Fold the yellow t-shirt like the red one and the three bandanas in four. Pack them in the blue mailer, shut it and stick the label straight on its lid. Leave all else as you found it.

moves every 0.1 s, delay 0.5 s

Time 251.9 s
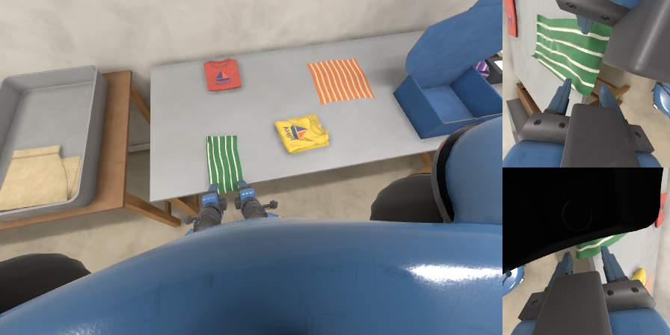C566 R492698314475570567491430571055e581646248 L467695309496571570518570431055e422642205

hold
hold
hold
R500499500500500500497 L500499500500500500497
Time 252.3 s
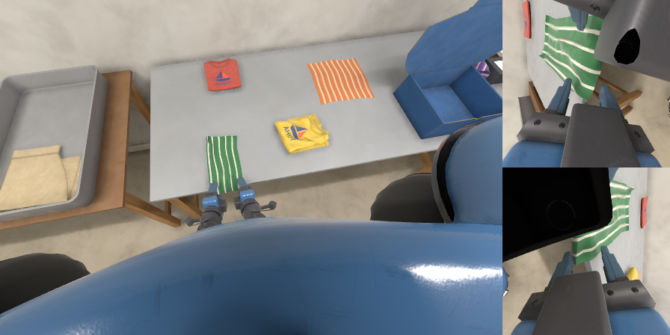C566 R491699317474561575493421561055e581646250 L466698311495562578517578440055e421641205

hold
R501500500 L500500500
R501500500500500500497 L500500500500500500496
L500500500500500500497
R500500500500500500497
L500500500500500500497
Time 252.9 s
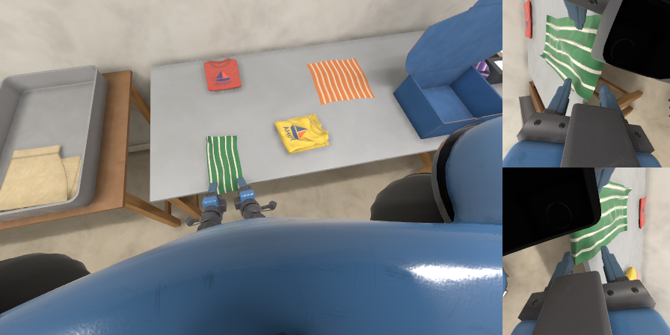C566 R491698317474560575493421561055e581646250 L466697312494561579517578440055e421641205

R500500500500500500497
L500500500500500500497
R500500500500500500497
L500500500500500500497
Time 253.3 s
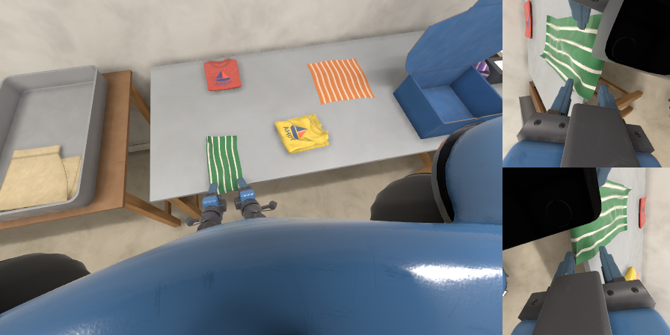C566 R491698317474560575493421561049e581646250 L466697312495561579517578440049e421641205

R500499500500500500497
L500499500500500500497
R500500500500500500497
L500500500500500500497
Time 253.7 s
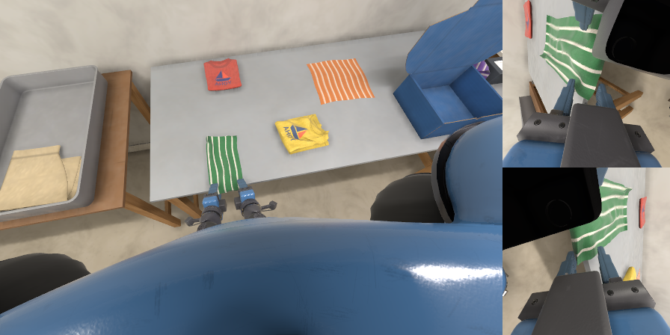C566 R491698317474560575493421561043e581646250 L466697312495561579517578440043e421641205

R500500500500500500497
L500500500500500500497
R500500500500500500497
L500500500500500500497
